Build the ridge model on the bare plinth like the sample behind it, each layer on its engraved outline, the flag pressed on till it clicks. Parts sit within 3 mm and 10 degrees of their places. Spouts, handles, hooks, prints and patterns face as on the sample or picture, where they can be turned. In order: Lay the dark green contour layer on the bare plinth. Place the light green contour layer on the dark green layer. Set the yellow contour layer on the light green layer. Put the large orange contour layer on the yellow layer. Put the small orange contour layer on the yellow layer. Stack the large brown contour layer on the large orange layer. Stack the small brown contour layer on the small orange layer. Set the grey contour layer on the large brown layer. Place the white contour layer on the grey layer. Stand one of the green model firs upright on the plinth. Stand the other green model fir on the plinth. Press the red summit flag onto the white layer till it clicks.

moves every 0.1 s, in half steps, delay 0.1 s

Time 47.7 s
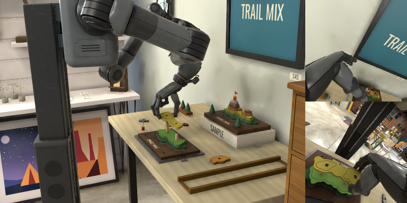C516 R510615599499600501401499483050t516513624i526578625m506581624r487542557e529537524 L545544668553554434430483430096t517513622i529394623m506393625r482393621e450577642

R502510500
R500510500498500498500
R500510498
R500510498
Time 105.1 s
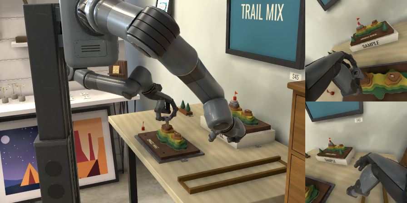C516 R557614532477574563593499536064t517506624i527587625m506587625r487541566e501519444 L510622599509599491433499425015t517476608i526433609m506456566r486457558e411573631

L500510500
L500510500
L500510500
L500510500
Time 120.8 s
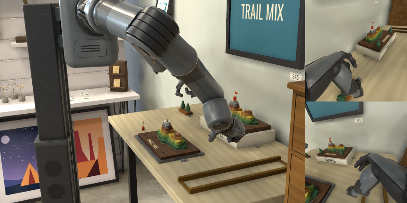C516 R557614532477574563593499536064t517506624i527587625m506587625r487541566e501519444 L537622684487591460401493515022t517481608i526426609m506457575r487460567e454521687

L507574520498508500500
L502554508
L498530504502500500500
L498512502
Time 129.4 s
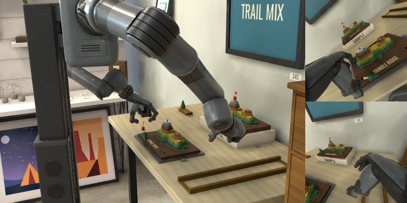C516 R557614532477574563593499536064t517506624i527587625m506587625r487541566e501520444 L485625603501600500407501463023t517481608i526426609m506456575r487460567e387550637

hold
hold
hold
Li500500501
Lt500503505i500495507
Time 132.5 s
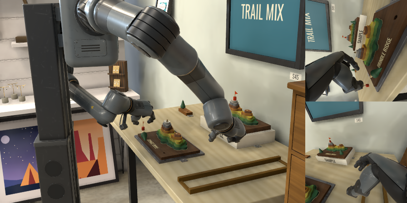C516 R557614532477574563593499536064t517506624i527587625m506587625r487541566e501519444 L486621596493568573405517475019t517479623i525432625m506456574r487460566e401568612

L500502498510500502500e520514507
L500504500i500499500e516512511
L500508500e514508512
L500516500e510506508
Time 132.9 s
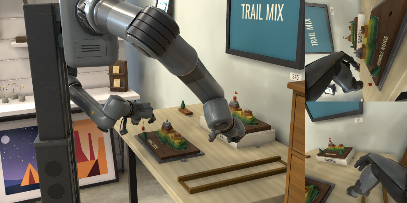C516 R557614532477574563593499536064t517506624i527587625m506587625r487541566e501519444 L486621596492561579405518476022t516481624i526428625m506456575r487460567e405571612

L500522500
L500526500
L500524500
L500518500
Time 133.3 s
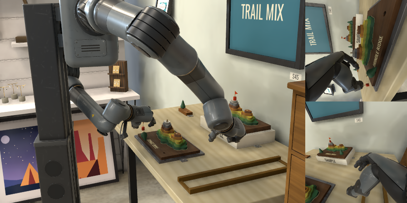C516 R557614532477574563593499536064t517506624i527587625m506587625r487541566e501519444 L486625596492561579405518476022t516481624i526427625m506456575r487460567e407572613

L500510500
L500504500500500500500
hold
L500498500
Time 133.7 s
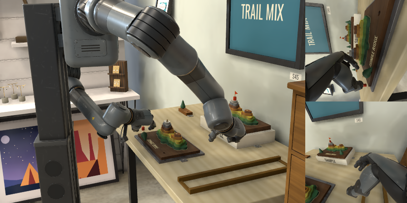C516 R557614532477574563593499536064t517506624i527587625m506587625r487541566e501519444 L486628596492561579405518476022t516481624i526427625m506456575r487460567e408573612

hold
hold
hold
L500510502
L502520502
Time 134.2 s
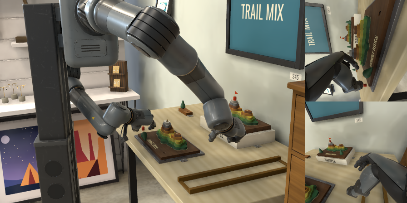C516 R557614532477574563593499536064t517506624i527587625m506587625r487541566e501519444 L486628596492561579405518476022t516481624i526427625m506456575r487460567e408573612

L502526502
L502528502t501497500i500503500
L500522502t500495500i499505500
L500514500t500495500
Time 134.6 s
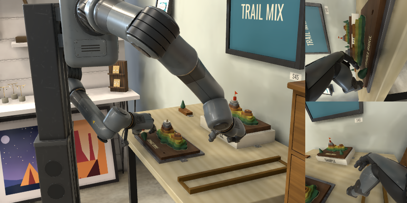C516 R557614532477574563593499536064t517506624i527587625m506587625r487541566e501519444 L486633596492561579405518476022t516480624i526428625m506456575r487460567e409574612

Lt500495500i499505500
Lt500496500i499505500
L500500502t500496500i499505500
Lt500496500i499506500
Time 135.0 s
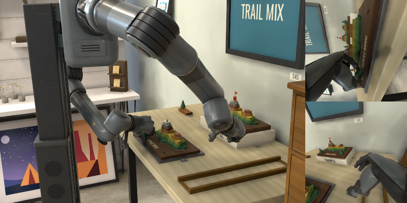C516 R557614532477574563593499536064t517506624i527587625m506587625r487541566e501519444 L486635596492561579405518476013t517474624i525434625m506456575r487460567e410574612

Lt501498499i500503499
Lt501494498i499507497m500500497r500500497
hold
L500500500500498500500t501492498i500507498m500500497r500500497
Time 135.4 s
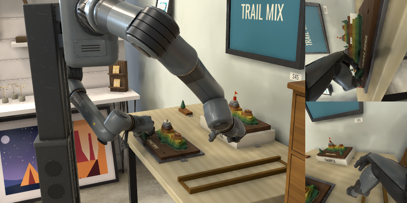C516 R557614532477574563593499536064t517506624i527587625m506587625r487541566e501519444 L486635596492561579405518476011t517474623i525436625m506456574r487460566e410574612

Lt501492499m500500497r500500497
Lm500500497r500500497
L500498500m500500497r500500497
L500488500
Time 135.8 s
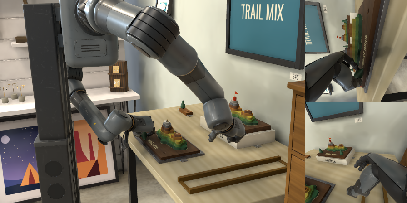C516 R557614532477574563593499536064t517506624i527587625m506587625r487541566e501519444 L486635596491561579405518475010t516473623i525436625m506456570r487460562e410574612

L500476502496500500500m500500497r500499498
L498472506484500499500
L498476510472500497500
L501482516456500494500m500499498r500499498
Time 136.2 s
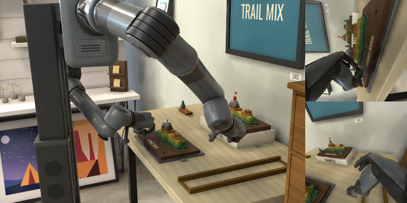C516 R557614532477574563593499536064t517506624i527587625m506587625r487541566e501520444 L486631597491565575405517474010t516473624i525436625m506456567r487459560e407573613

L501490522444500492500
L499496524436498490500
L499498524432498488500
L499498524432498488500
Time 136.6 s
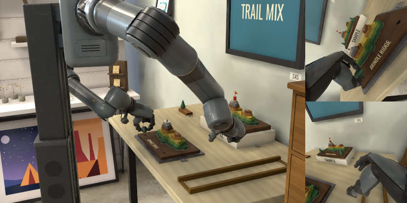C516 R557614532477574563593499536064t517506624i527587625m506587625r487541566e501520444 L486630600495590544406510468011t516473624i525436625m506455565r487458558e398565624

L499498524434500488500
L501500524434500488500
L501504524432500490500
L499506524432498490500e496438570
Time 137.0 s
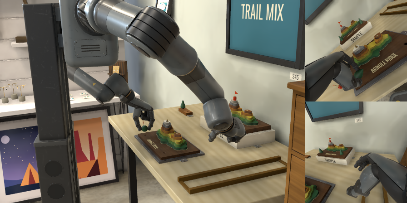C516 R557614532477574563593499536064t517506624i527587625m506587625r487541566e501520444 L486630603502600495406500465011t516473624i525436625m506455565r487458558e391552642

L499506522434498488500
L501504518440500490500
L500504514452500492500
L500502510470500493500
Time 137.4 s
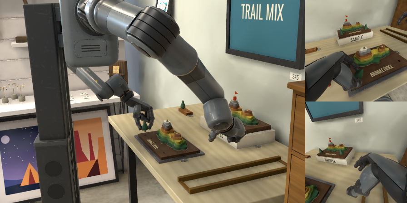C516 R557614532477574563593499536064t517506624i527587625m506587625r487541566e501520444 L486631606508585448406489467011t516473624i525436625m506455565r487458558e391541654

L498502504486500496500
L500506500494500500500
L500508498
hold
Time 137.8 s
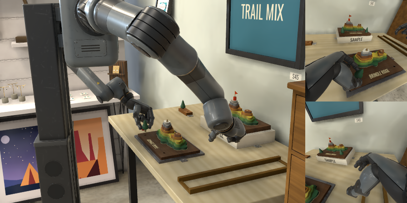C516 R557614532477574563593499536064t517506624i527587625m506587625r487541566e501519444 L487631607510576436406486469011t516473624i525436625m506455565r487458558e391541655

hold
hold
L500500500
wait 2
L502502500500498500500
L502506498502498504500
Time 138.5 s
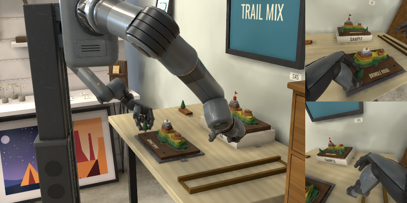C516 R557614532477574563593499536064t517506624i527587625m506587625r487541566e501519444 L487632607510576436406486469011t516473624i525436625m506455565r487458558e391541655

L502510496504498506500
L502510498504498506500
L500510500
L500510500500500502500
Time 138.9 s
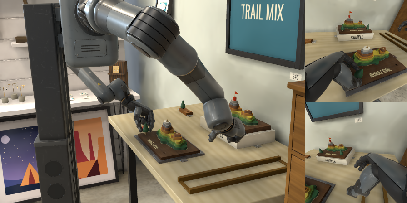C516 R557614532477574563593499536064t517506624i527587625m506587625r487541566e501519444 L487634607508578438407484467011t516473624i525436625m506455565r487458558e392542655

L500508500
L500506500
L498504502
L498504504t502493498
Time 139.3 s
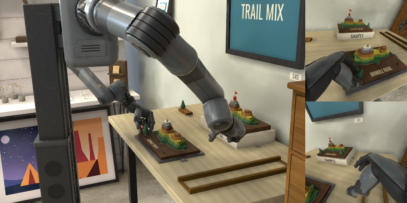C516 R557614532477574563593499536064t517506624i527587625m506587625r487541566e501519444 L487636607508578438407483467011t516473624i525436625m506455565r487458558e393543655

hold
L500502504
L500502506
L498504506
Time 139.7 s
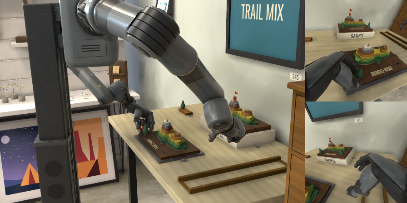C516 R557614532477574563593499536064t517506624i527587625m506587625r487541566e501519444 L487636607508578438407483467011t517473623i525436625m506455565r487458558e393543655

L498506502
L500506500
L500504500
L500504500
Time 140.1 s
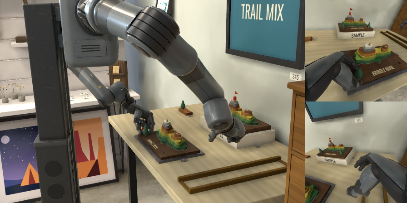C516 R557614532477574563593499536064t517506624i527587625m506587625r487541566e501519444 L487637608508578438407483467011t517473623i525436625m506455565r487458558e393544655

hold
hold
L498502500t502494499
L498500500t501497500i500502500
Lt500501500i500499500
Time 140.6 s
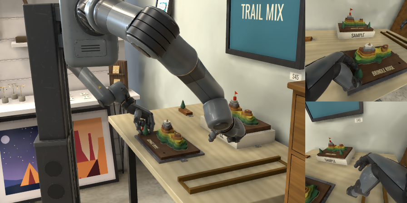C516 R557614532477574563593499536064t517506624i527587625m506587625r487541566e501520444 L487637608508578438407483467011t517473623i525436625m506455565r487458558e393544655

L500498500t500501500
Lt500502500i500498500
Lt500502500i500498500
Lt500503500i500496500
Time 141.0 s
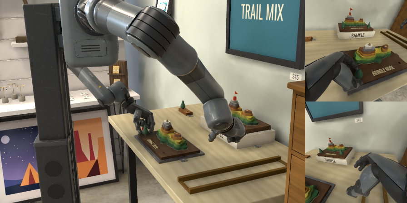C516 R557614532477574563593499536064t517506624i527587625m506587625r487541566e501520444 L487637608508578438407483467014t517475623i525435625m506455565r487458558e393544655

Li500496500m500501502r500501502
Lm500501505r500501505
Li500498500m500501506r500501505
L500492500r500501504
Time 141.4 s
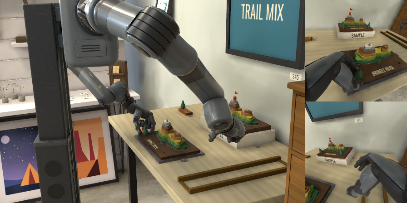C516 R557614532477574563593499536064t517506624i527587625m506587625r487541566e501519444 L487637608508578438407483467018t517478623i526431625m506456568r487459561e393544655

L500482500
L500466500m500500502r500500502
L498452500m500500503r500500503
L500456500
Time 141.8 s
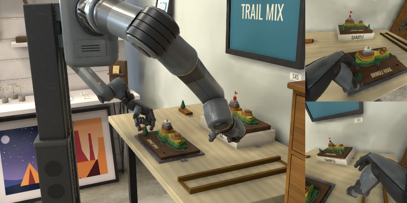C516 R557614532477574563593499536064t517506624i527587625m506587625r487541566e501519444 L487632608508578438407483467018t517478623i526430625m506456572r487460564e393541656

L500468500m500500502
L500482500r500500501
Lm500500501
hold
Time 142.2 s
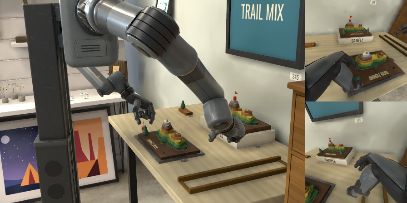C516 R557614532477574563593499536064t517506624i527587625m506587625r487541566e501520444 L487626608508578438407483467018t517478623i526430625m506456574r487460566e392536659

hold
Lt500501500i500498500
Lt500507502i501491502
Lt500519502i502478502
Lt501528500i503472500
Lt501528497i503474497
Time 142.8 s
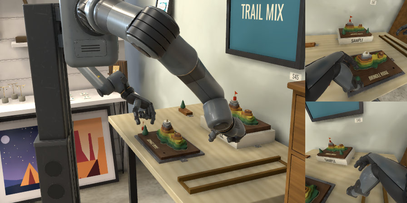C516 R557614532477574563593499536064t517506624i527587625m506587625r487541566e501519444 L487626608508578438407483467030t516485625i526420627m506456575r487460567e392536659

hold
hold
hold
hold
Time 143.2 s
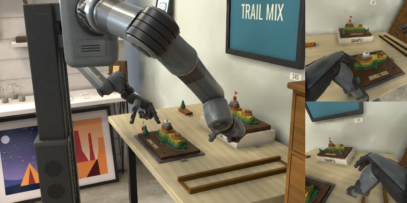C516 R557614532477574563593499536064t517506624i527587625m506587625r487541566e501519444 L487626608508578438407483467069t517512622i529397624m506456575r487460567e392536659

L502490504500498500500t500490502i500504501
L506482510500496500500t499485501i499510500
L515484532502490500500t500484497i499511500
L524492555504484500500t500488494i499509499
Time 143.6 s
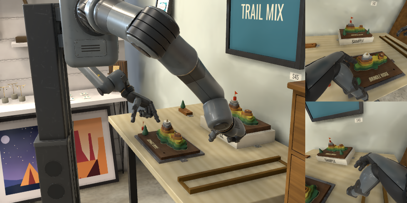C516 R557614532477574563593499536064t517506624i527587625m506587625r487541566e501519444 L487624609509578438408483466059t517505624i528401626m506456575r487460567e392535660

L535498577506478500500t500489487i499508493e502498504
L545500593508472500500t500488487i499512486
L552498602508468500500t500489490i499511485
L550500604508466502500t500497495i499510490
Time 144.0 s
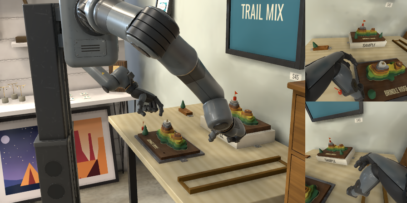C516 R557614532477574563593499536064t517506624i527587625m506587625r487541566e501519444 L495623625518580443414485451035t517488612i527416619m506456575r487460567e392534660

L550500604508466502500t500497498i500503496
L552500604508468502500i500503499e525518515
L552498604508468502500e533518521
L552500604508466504500t500496500i500504499m500500498r500500498
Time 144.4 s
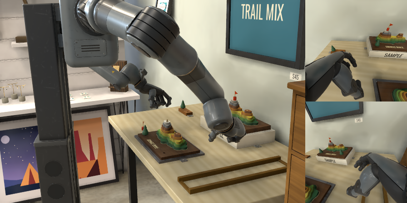C516 R557614532477574563593499536064t517506624i527587625m506587625r487541566e501519444 L506623648530583454429487431025t517482607i527425609m506456575r487460567e396538662

L552500604508466504500t500501500i500501500m500499500r500500501
L552498604508468504500t500498500i500503499m500500499r500500499
L550498602508468506500t500501500i500499500m500500501r500500501e551522522
L550498604508466506500e555522522
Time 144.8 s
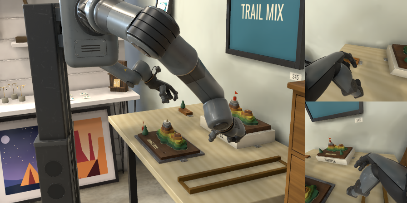C516 R557614532477574563593499536064t517506624i527587625m506587625r487541566e501519444 L518623671538586466448490415023t517481607i526427609m506456574r487460566e405543666

L550500602506468506500i500499501e559524520
L547504594506470504500e561528514
L539518575506476504500
L528538555504482504500
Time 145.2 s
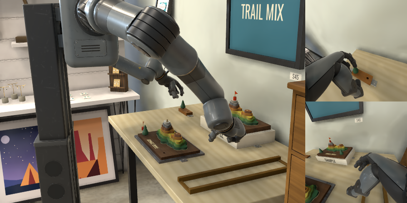C516 R557614532477574563593499536064t517506624i527587625m506587625r487541566e501519444 L529623693541589480470492405023t517481607i526427609m506456575r487460567e417547671

L515554530502490502500
L506560512502496500500
L500546502
L500526498
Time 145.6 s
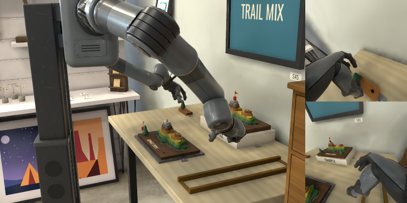C516 R557614532477574563593499536064t517506624i527587625m506587625r487541566e501519444 L533633701541590485479493403023t517481607i526427609m506456575r487460567e425556668

L498512498
hold
hold
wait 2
L498504500
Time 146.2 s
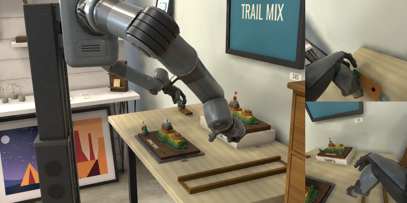C516 R557614532477574563593499536064t517506624i527587625m506587625r487541566e501519444 L533637701541590485479494403023t517481607i526427609m506456575r487460567e426558666

L498510502500500502500
L498514502e506500502
L500514500t500498500i500503500
L500510500t500495500i500505500
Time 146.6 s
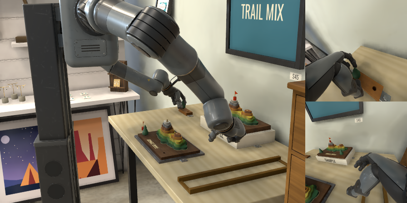C516 R557614532477574563593499536064t517506624i527587625m506587625r487541566e501519444 L532639701541590485479494403023t517481607i526427609m506456575r487460567e427558666

L500508500i500505500
Li500505500
Lt500498500i500505500
Lt500498500i500505500
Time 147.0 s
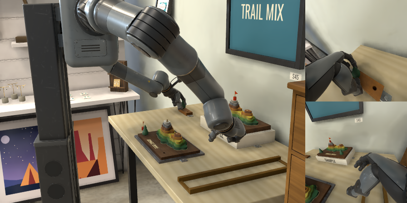C516 R557614532477574563593499536064t517506624i527587625m506587625r487541566e501519444 L533640702541590485479494403015t517476607i526433609m506456575r487460567e428559666

Lt500498500i500505500
Lt500497500i500505500
Lt500500499i500502499
Lt501497498i500504497m500500498r500500498
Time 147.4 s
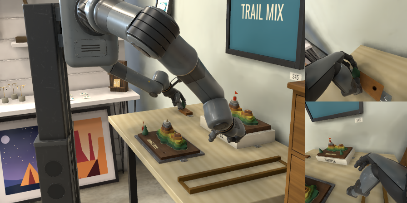C516 R557614532477574563593499536064t517506624i527587625m506587625r487541566e501519444 L533640702541590485479494403012t517475608i525437610m506456575r487460567e428559666

Lt501494498i500506496m500500497r500500497
hold
Lt500493498i499508497m500500497r500500497
L498498500m500500497r500500497
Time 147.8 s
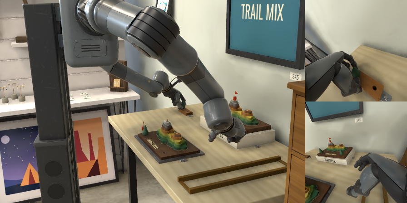C516 R557614532477574563593499536064t517506624i527587625m506587625r487541566e501519444 L533640701541590485479494403010t517473607i525437609m506456572r487460564e428559666

L498488500m500500497
L500472498m500500497r500500497
L498444488
L495418472t502494498i499509496m500500497r500500497e469458523
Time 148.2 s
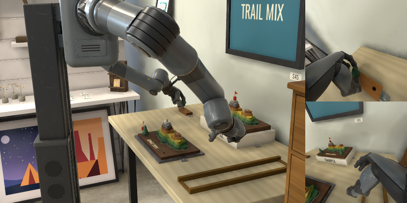C516 R557614532477574563593499536064t517506624i527587625m506587625r487541566e501519444 L532636701541590485479494402009t516472607i525437609m506456568r487460560e426558667

L488408438e461456519
L483410407m500500497r500499498e458468505
L478432381e462490489
L478456371e471510479
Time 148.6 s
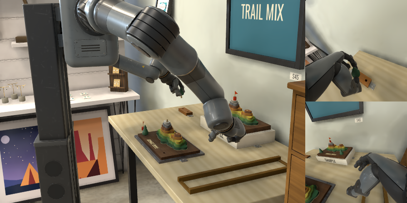C516 R557614532477574563593499536064t517506624i527587625m506587625r487541566e501520444 L530617686541590486479494402009t517472607i525437609m506456565r487459558e418550670

L477480367m500499498r500499499e481524471
L477494367498500502500e489534464
L477500365e497540460
L477502365e500544456
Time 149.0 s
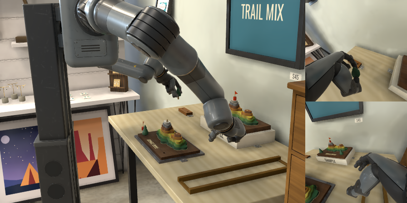C516 R557614532477574563593499536064t517506624i527587625m506587625r487541566e501519444 L524613657540590486479494402010t517472607i525437609m506455563r487458557e413554664

L475500367e504544452
L475500367e508546450
L477500367e514548443
L478500369e518548437
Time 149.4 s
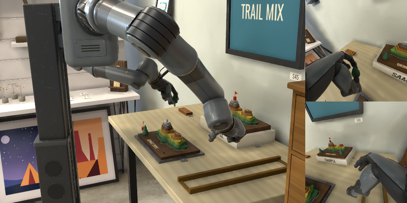C516 R557614532477574563593499536064t517506624i527587625m506587625r487541566e501519444 L519614628540590486479494402010t517472607i525437609m506455563r487458557e414564653

L478502369e520544433
L475502367e522540427
L475500367e523536421
L476502369e523532417
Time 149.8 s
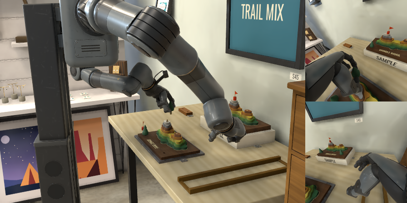C516 R557614532477574563593499536064t517506624i527587625m506587625r487541566e501519444 L514614600540590486479494402010t517472607i525437609m506455563r487458557e418574639

L476506369498500502500e525526415
L478514371e525520415
L480540385
L483566403
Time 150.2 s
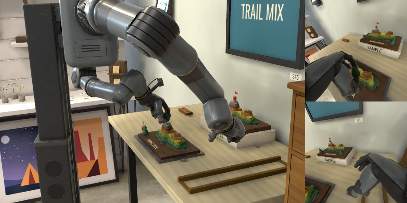C516 R557614532477574563593499536064t517506624i527587625m506587625r487541566e501519444 L508616571540590486479494402010t517472607i525437609m506455563r487458557e424579621

L488582436
L493582470
L496562492
L498536500
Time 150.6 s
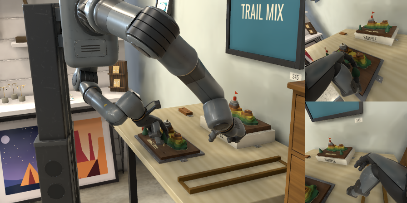C516 R557614532477574563593499536064t517506624i527587625m506587625r487541566e501519444 L506632559540591486479494402010t517472607i525437609m506455563r487458557e427580610

L500514502
hold
hold
hold
